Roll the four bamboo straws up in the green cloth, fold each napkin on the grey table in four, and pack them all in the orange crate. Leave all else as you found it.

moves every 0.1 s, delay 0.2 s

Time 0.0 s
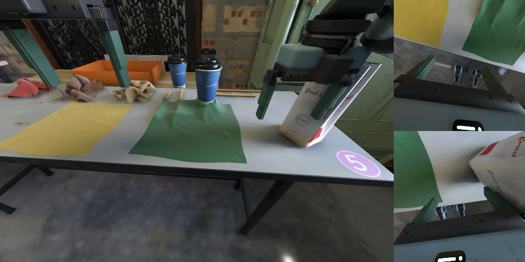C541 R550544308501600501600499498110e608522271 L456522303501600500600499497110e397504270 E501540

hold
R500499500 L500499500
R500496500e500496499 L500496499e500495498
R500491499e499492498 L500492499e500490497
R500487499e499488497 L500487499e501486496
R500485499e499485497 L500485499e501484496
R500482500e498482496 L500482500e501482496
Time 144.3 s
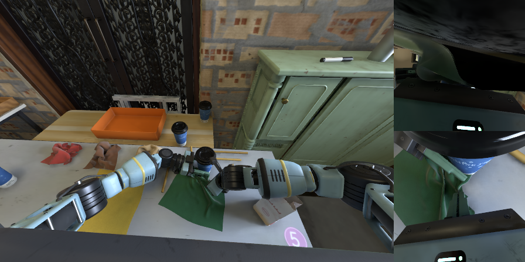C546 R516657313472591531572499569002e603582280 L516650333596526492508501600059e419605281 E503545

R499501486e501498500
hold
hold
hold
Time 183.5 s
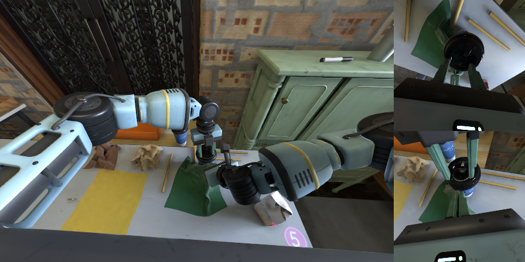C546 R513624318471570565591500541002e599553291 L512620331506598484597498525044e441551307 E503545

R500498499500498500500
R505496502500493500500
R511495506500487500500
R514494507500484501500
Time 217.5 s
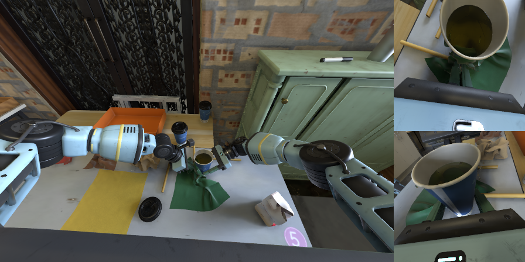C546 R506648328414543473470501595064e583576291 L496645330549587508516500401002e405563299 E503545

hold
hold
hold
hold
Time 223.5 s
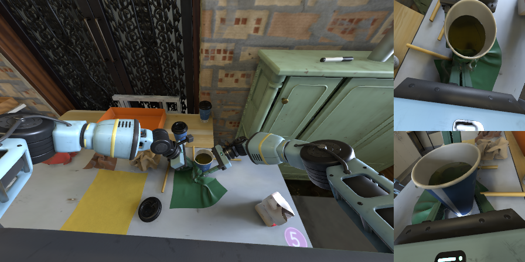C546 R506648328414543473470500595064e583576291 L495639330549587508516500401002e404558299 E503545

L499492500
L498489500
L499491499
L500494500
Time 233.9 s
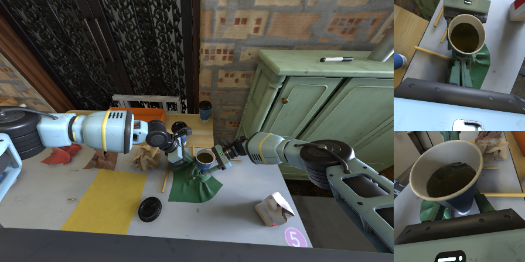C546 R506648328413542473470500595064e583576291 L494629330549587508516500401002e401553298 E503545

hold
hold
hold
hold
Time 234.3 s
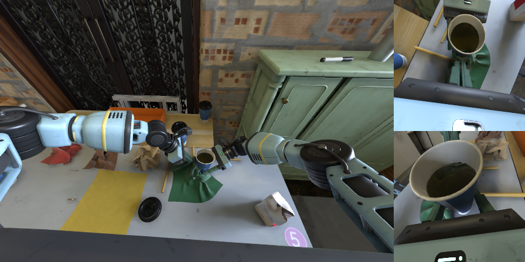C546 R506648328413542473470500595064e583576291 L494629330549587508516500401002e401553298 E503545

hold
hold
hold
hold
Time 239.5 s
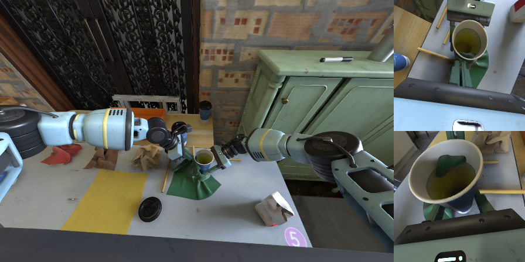C546 R506649329419553475471500596064e584570293 L494627332549587508516500401002e401553298 E503545

L500498488
R500499500 L500498488e498495499
L500499493
L500499497
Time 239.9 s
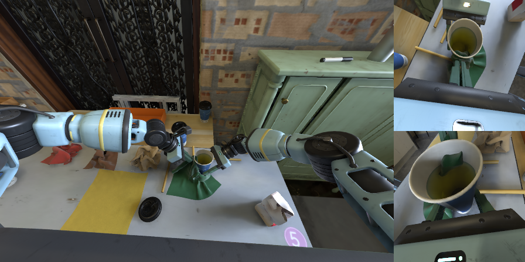C546 R506649328419553475470500595064e584570293 L494627329549587508516500401002e400552298 E503545

hold
hold
hold
hold
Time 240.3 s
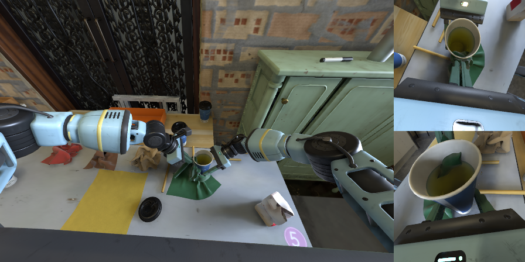C546 R506649328419553474470500595064e584570293 L494627328549587508516500401002e399551298 E503545

hold
hold
hold
L501498509
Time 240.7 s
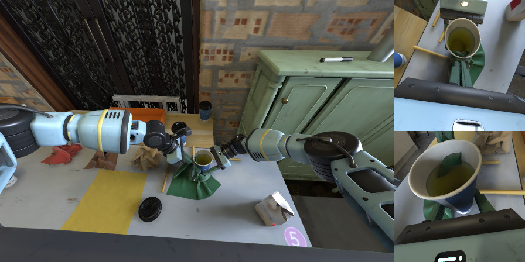C546 R506649328419553474470500595064e584570293 L494627328549587508516500401002e399551298 E503545

L501497516
L501498512
L501499505
hold
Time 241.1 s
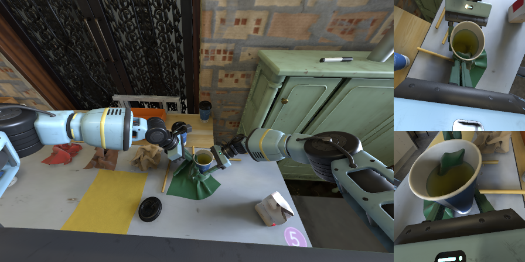C546 R506649329419553475470500596064e584570293 L494626332549587508516500401002e400552298 E503545

hold
hold
L500497491
L501495484
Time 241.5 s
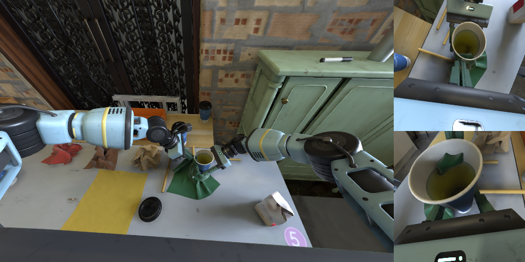C546 R506649329419553475471501596064e584570293 L494626332549587508516500401002e401552298 E503545

L501496488
L500499495
hold
hold
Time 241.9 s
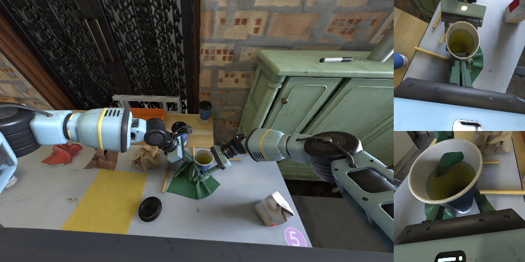C546 R506649328419553474470500595064e584570293 L495625328549587508516500401002e400551298 E503545

hold
L501497508
L502495516e506497503
L502496512
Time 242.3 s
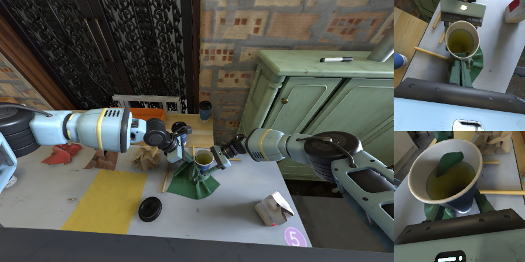C546 R506649328419553475470500595064e584570293 L494625328549587508516500401002e400551298 E503545

hold
hold
hold
hold
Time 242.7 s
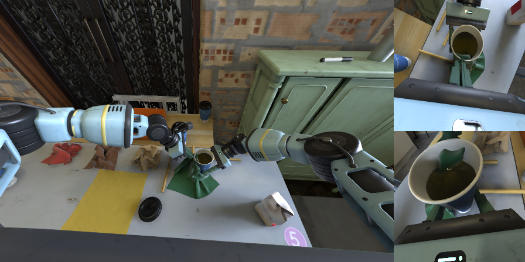C546 R507649329419553475471500596064e584570293 L495624332549587508516500401002e401551299 E503545

L500497492
L501495485
L501496488
L501499494
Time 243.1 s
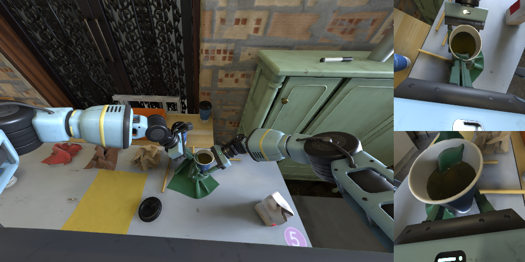C546 R506649328419553475471501596064e584570293 L495623330549587508516500401002e401550298 E503545

R500500501500500500497
hold
hold
hold
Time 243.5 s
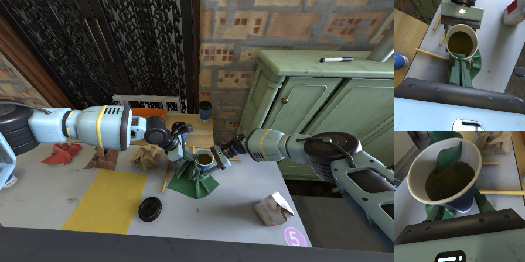C546 R506649328419553474470500595064e584570293 L495623328549587508517500401002e400549298 E503545

hold
L500499501
L501497508
L501495515
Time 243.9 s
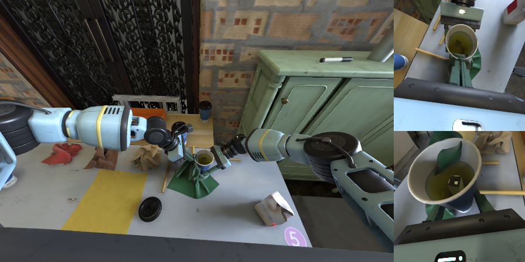C546 R506649328419553474470500595064e584570293 L495623328549587508516500401002e400550298 E503545

L501496512
R500500499
hold
hold
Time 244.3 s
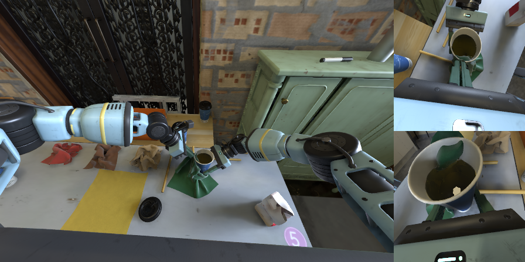C546 R506649329419553475471500596064e584570293 L496622332549587508516500401002e401550299 E503545

hold
L500497492
L501495485
L501496487e497493499
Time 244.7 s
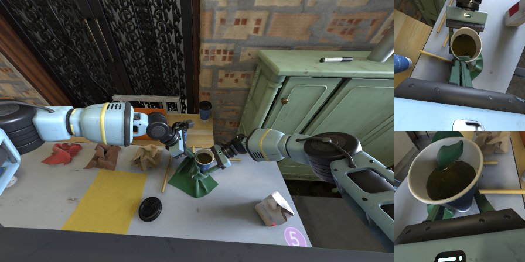C546 R507649329419552475471500596064e584570293 L496622332549587508516500401002e401550299 E503545

hold
hold
hold
hold
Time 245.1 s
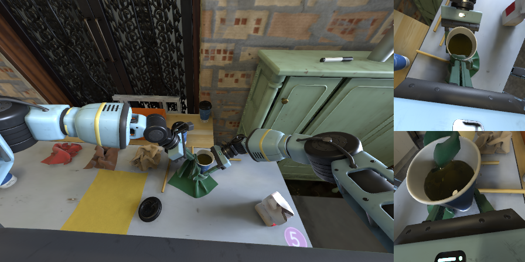C546 R506649328419552474470500595064e584570293 L496620328549587508517500401002e400548298 E503545

L501497508
L501495515
L501496513
R499500499500500499497
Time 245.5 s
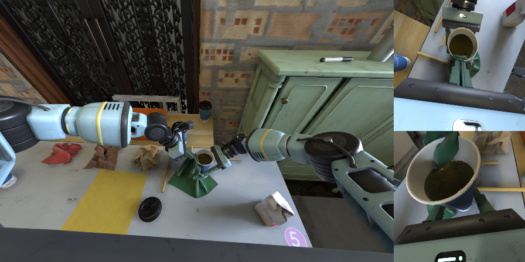C546 R507648329419553475470500595063e584570293 L496620330549587508516500401002e401548298 E503545

L500498501
hold
hold
hold
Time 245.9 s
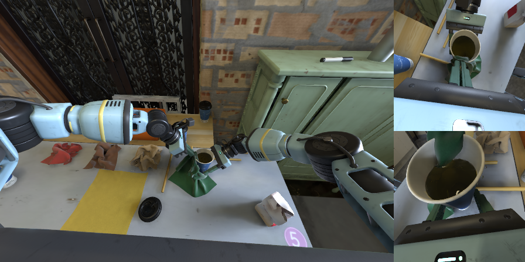C546 R507648329419553475471500596063e584570293 L496619332549587508516500401002e402548299 E503545

L501497492
L501495484
L501495487
R500499499500500500497
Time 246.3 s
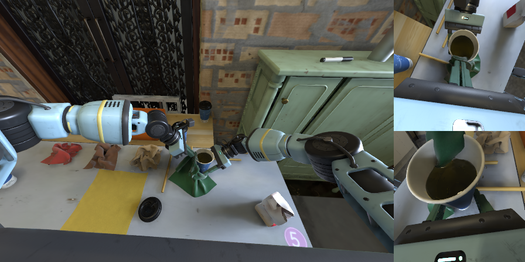C546 R506648328419553475470500596063e584570293 L496619330549587508516500401002e401548298 E503545

hold
hold
R500499500
hold
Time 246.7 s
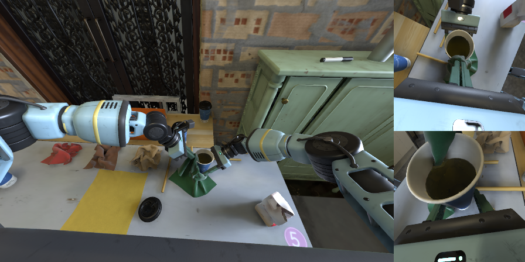C546 R506649328419553475471500596063e584570293 L497618328549587508516500401002e400547298 E503545

hold
hold
hold
hold
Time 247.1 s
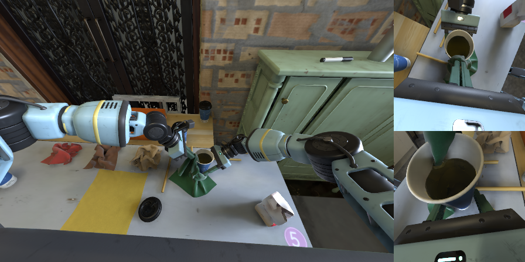C546 R506649328419553475471500596062e584570293 L496618328549587508516500401002e400547298 E503545

hold
hold
hold
hold
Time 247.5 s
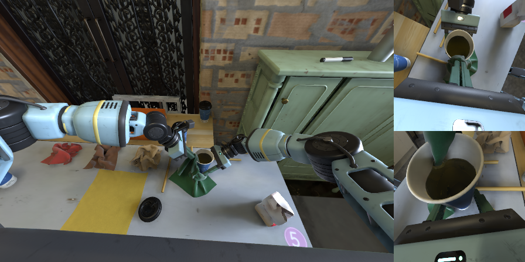C546 R506649328419553475471500596062e584570293 L496618328549587508516500401002e400547298 E503545

hold
hold
hold
hold
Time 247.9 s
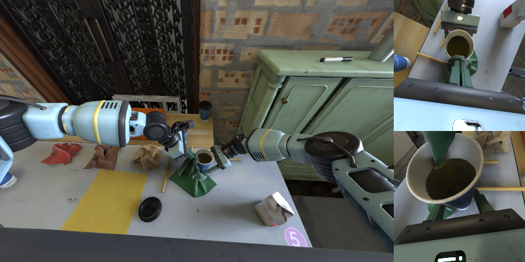C546 R506649328419553475471500596062e584570293 L496618328549587508516500401002e400547298 E503545

hold
hold
hold
hold
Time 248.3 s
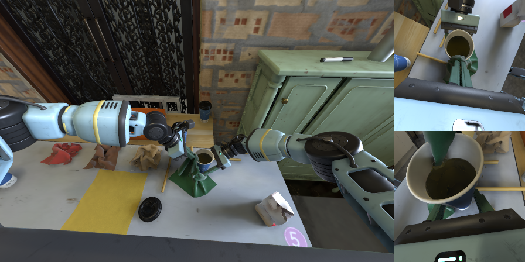C546 R506649328419553475471500596062e584570293 L496618328549587508516500401002e400547298 E503545

hold
hold
hold
hold
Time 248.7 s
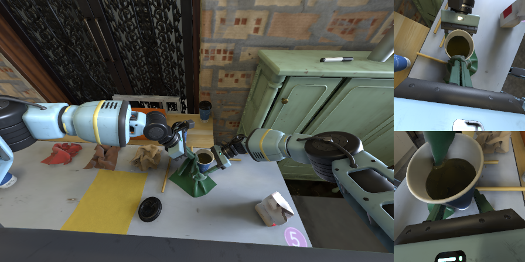C546 R506649328419553475471500596062e584570293 L496618328549587508516500401002e400547298 E503545

hold
hold
hold
hold
